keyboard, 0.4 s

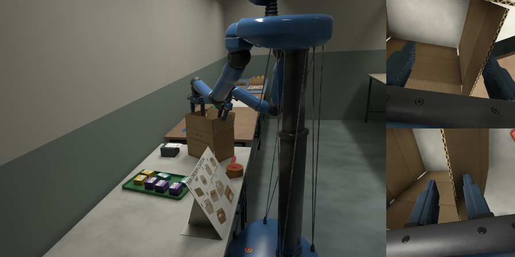R 160 538 1898, -22 94 26, 62 34 -71, 36. L 0 532 2027, 0 100 1, -66 -1 75, 94. Base. Camera 850, -2 30 95, 100 7 0

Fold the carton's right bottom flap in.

R> a19 f14 w22 j1 x1 L> d23 f4 s27 i1 j1
